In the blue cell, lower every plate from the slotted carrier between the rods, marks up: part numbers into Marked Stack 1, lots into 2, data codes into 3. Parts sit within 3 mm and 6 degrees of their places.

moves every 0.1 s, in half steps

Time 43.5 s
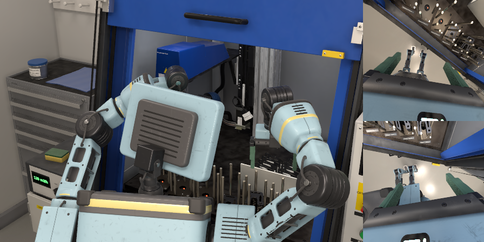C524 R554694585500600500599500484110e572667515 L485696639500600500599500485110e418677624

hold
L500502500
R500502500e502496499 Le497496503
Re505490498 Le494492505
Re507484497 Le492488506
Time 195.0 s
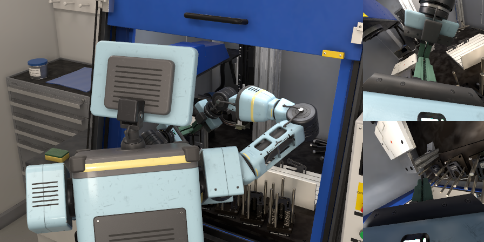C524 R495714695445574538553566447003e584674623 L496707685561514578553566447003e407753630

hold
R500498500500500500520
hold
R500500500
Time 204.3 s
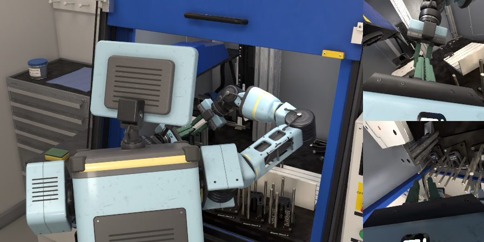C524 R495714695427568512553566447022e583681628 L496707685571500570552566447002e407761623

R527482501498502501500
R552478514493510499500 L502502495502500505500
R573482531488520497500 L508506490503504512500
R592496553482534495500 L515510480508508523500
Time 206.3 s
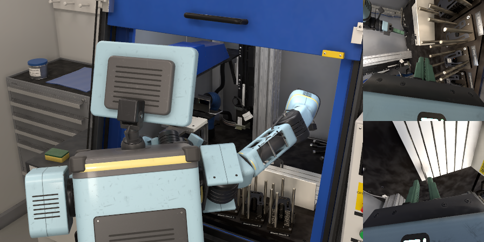C524 R590743718476596515437497422022e578686636 L513724658563556554449582474002e411729642

L499498498
hold
R500500500
R500502500 L500502500
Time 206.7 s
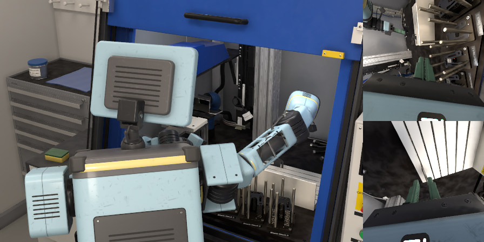C524 R590744718477596515437497423022e578686637 L512724658563556554449582474002e411729642

R496508502502494499500 L500512500
R495518502502490499500 L500526500
R492532506504486498500 L500548500
R489544509504484500500 L500568500501500497500
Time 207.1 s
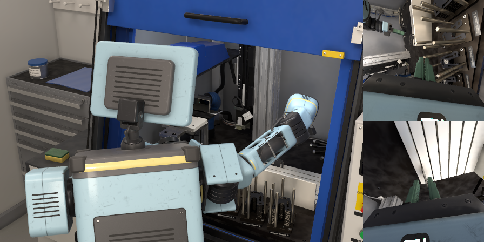C524 R588749719477596515443499418022e578688637 L513732657563556554449582475002e410733641

R486552508504488500500 L502582504502496486500
R486552508502496499500 L502586505503490472500
R488548508 L503584507502482460500
R488542508 L503576507501480453500
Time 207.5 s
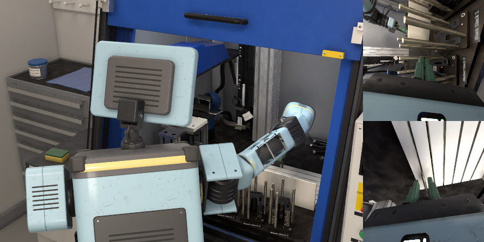C524 R585760721476596515446500416022e577692639 L513750659568540561472592472002e404750633

R492532506 L502562505502484462500
R495522504 L503544503501488473500
R499512503 L503524503500492485500
R500506500500500500478 L503512501499498494514
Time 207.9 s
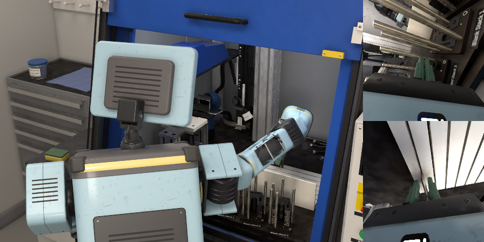C524 R584764721476596515446500416022e576694641 L513758660569527567491595471002e401764622

hold
hold
hold
R500498500 L500498500
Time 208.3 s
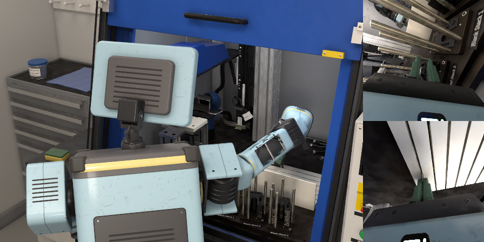C524 R585764721476596515446500416002e576694641 L514758660570527567491595471016e401764621

R500486500 L504498494
R500468500 L509498485
R499436498 L511498475
R499406498 L512492468
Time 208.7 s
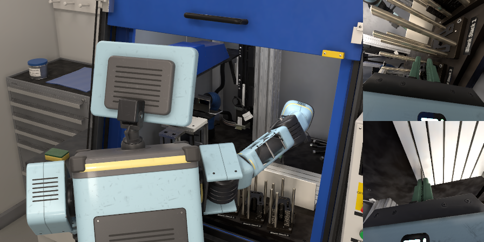C524 R585754721476596515446500416002e576691640 L516758656569527567491595471016e403765621

R494388501501496502500 L507472473
R482382504503492503500e493462494 L500446480500500500503
R457386506510482507500 L498416490
R433396508515470513500 L498394496
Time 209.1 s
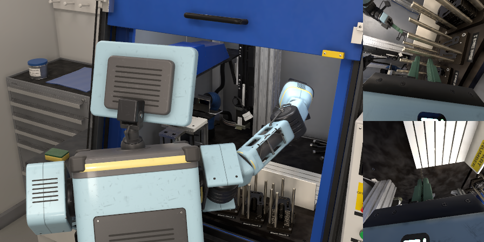C524 R578730722472594517455503411002e576682638 L516744652570527566491595471019e407762622

R409410508519460518500 L495384502496500500500
R391422507522454521500 L486392513491500500500
R382436501525450522500 L472412530480502500500
R376450492527448521500 L459430545469504499500e491454535
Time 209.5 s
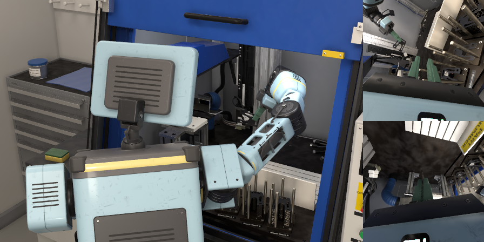C524 R555714723452586519487515402002e575677636 L512723657570534562491591460019e413752629

R376466483528446523500 L449442553462504498500e470442544
R377476476528446523500 L445446558459504497500e463440545
R380488466526446523500 L445450558459504497500e456436544
R382494457526446523500 L446450555459504497500e464438536
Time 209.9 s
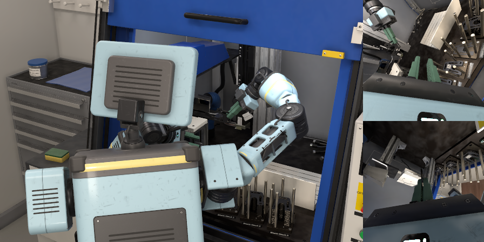C524 R528709716433573512522535409002e577678634 L500711669573550548491575435019e405739639

R385502449526448523500 L449452552462504498500
R390510440526448523500 L458460543469506499500
R396516430526446523500e510534502 L473472528479504498500
R404518427525448522500 L486486513490502498500
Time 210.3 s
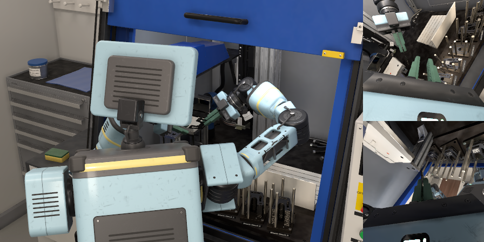C524 R505711703420560496546557432002e579683634 L492704677575557534490561421019e402730643

R422518434522458519500 L495496504496500500500
R446514448515470513500
R472510471508484507500
R491504491502494504500
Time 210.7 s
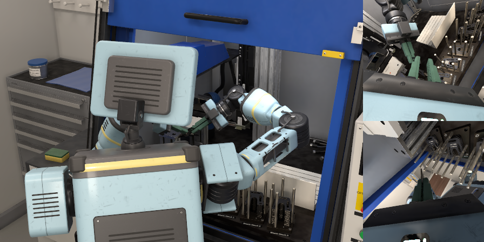C524 R495713694417554486553567447002e580687634 L492703677575557534490560421019e402730643

hold
hold
L503502503503490497500
L508506507507480490500
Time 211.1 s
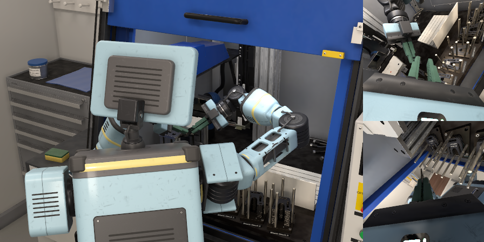C524 R495714694417554486553567447002e580687635 L492704678574555538495561421019e402730643

L510510513510466482500
L513512518513452476500
L514512522518444472500
L512512521520444471500e525540478
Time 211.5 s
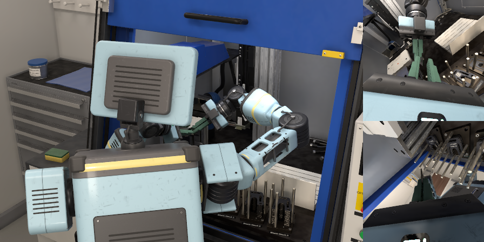C524 R495714694417554486553567447002e580687635 L495706682563537568533567433019e405739639

L507510516515454476500e517520488
L506506513511466482481e514510492
L501502508507482490500
hold
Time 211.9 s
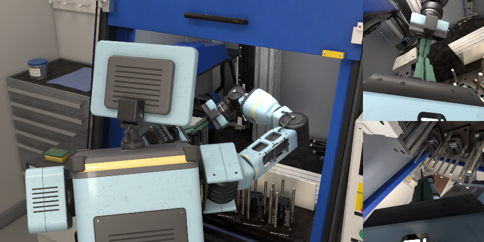C524 R495714694417554486553567447002e580687635 L496707684551525582553566447003e408742637

hold
R498498501500500500520
hold
R500500500 L500500500500498500500
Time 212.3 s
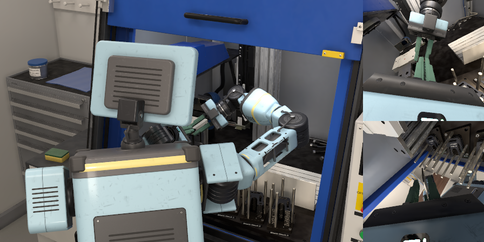C524 R495713694417554486553567448022e580687635 L496707684551525582553567447002e408742637

hold
R503500501
R512492501
R523482503500500500512
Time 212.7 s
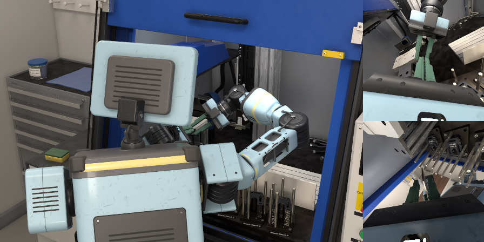C524 R497712694417554486553567447024e580686634 L496707684550525583553566448002e408742637

R533464505 L497502499502502505500
R534448507500500500526 L491504500505504511500
R521436504 L480510500508508523500
R506434499500500500529 L470516501511512534500
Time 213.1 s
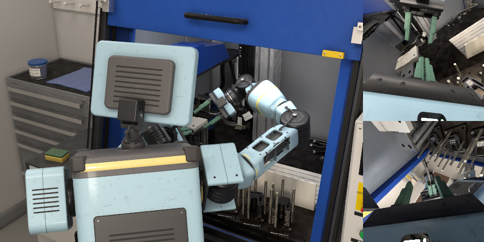C524 R502701695417554486553567447064e580684633 L493709684551528582542575449002e405741638

R497438499 L461518502513514543500
R498450501 L460520503514516546500
R500468500 L461522502514516546500
R500486500 L461522500514516546500
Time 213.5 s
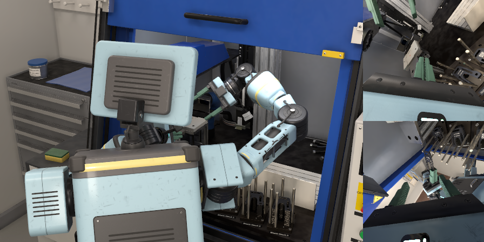C524 R502692695417554486553567447077e578679633 L484714684549536579508589454002e393735642

L459520501514514546500
R500498500 L457520502514514546500
L457520502514516546500
L460520503514516546500
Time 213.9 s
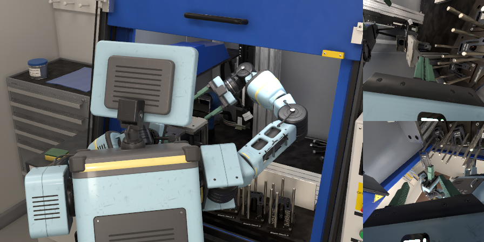C524 R502691695417554486553567447077e578679634 L475718685544544578472590466002e382728644

L464522503513514543500
L468524501510510537500
L478522501506506524500
L489516500503504512500
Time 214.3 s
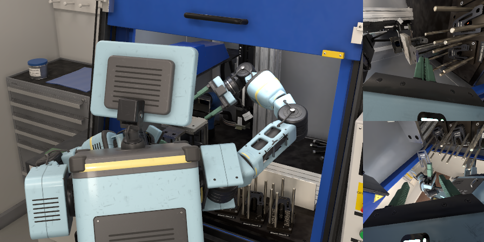C524 R502691695417554486553567447077e578679634 L469723685539548578450583474002e376722644

L496508502
hold
L500500500
hold
L500502500
L500506500
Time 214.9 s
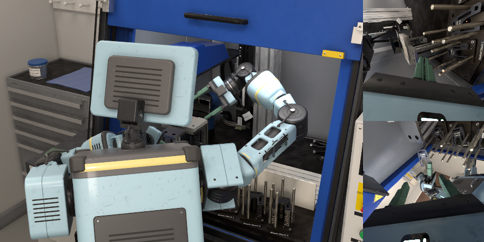C524 R502691695417554486553567447077e578679634 L469724685539549578449582474002e375723644

L501514502501502502500
L501536502
L499558503502500499500
L499574503502496490500
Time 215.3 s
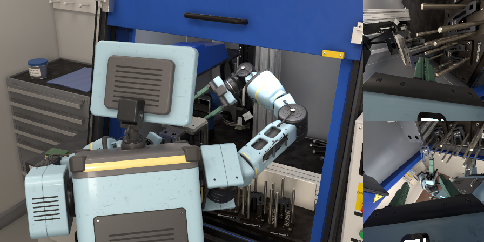C524 R502691695417554486553567447077e578679634 L469731686539548578449582475002e374727642

L502582504502492479500
L502586505502486466500
L505584506503482457500
L505572506503482457500e503588448
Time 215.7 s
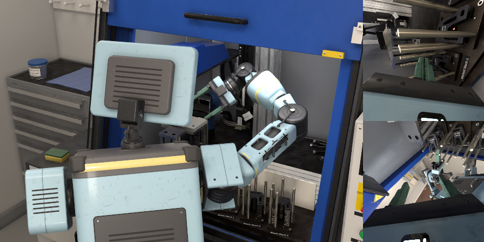C524 R502691695417554486553567447077e578679634 L470749687542538583471592472002e372746633

L503558507501484464500
L503536503499490478500
L503518503500496489514
hold
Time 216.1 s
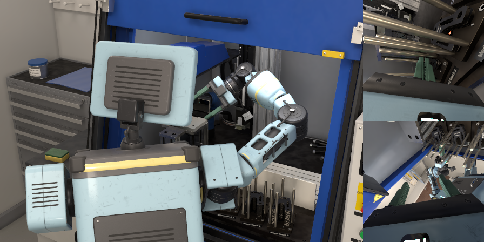C524 R502691695417554486553567447077e578679634 L470758688541530586491595471007e373756626

L501504502
hold
hold
L504500494
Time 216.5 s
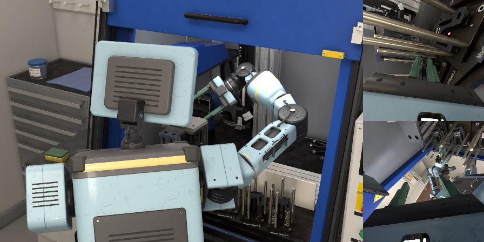C524 R502691695417554486553567447077e578679634 L470758688541530586491595471016e373757626

L507500486
L511498475
L512492468
L509472472
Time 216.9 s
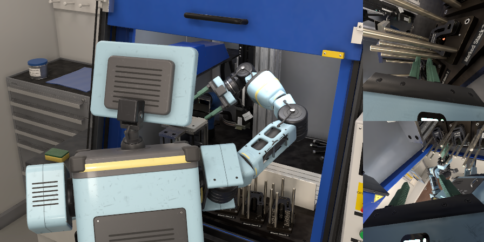C524 R502691695417554486553567447077e578679634 L473757682541530586491595471016e375758626

L503446481500500500503
L498414490e512462532
L497392493500500500504e517448543
L498384490
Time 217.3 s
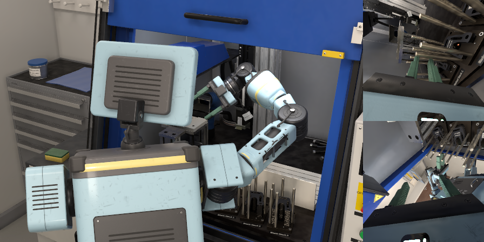C524 R502691695417554486553567447077e578679634 L472737680541530586491595471023e377751631

L495390480500500500526
L490404463500502500500
L482422446500502500538
L480436437501502502500
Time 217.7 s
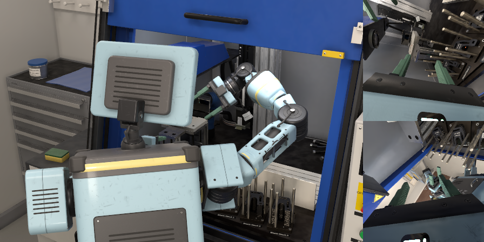C524 R502691695417554486553567447077e578679634 L469718671542530586491595471070e381742638

L481446438501502502514
L487462457
L494478476
L496492491
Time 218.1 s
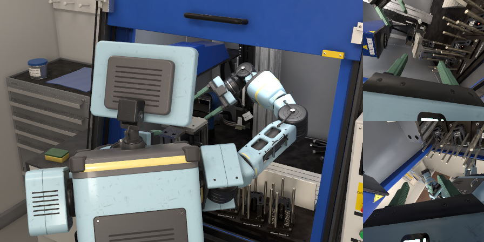C524 R502691695417554486553567447077e578679634 L467711662543530585490595471077e385738640

hold
L500500500
hold
hold
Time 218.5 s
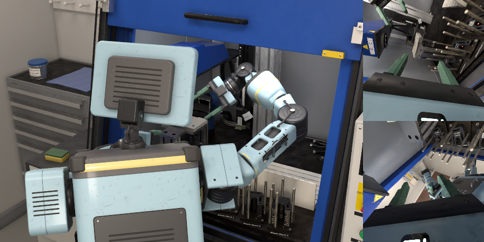C524 R502691695417554486553567447077e578679634 L467711662543530585490595471077e385738640

hold
hold
hold
hold
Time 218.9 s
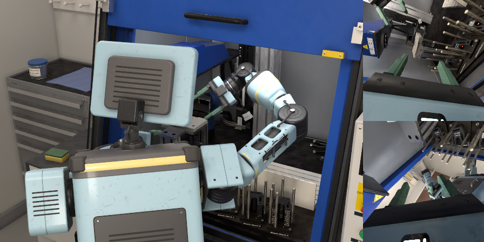C524 R502691695417554486553567447077e578679634 L467711662543530585490595471077e385738640

done
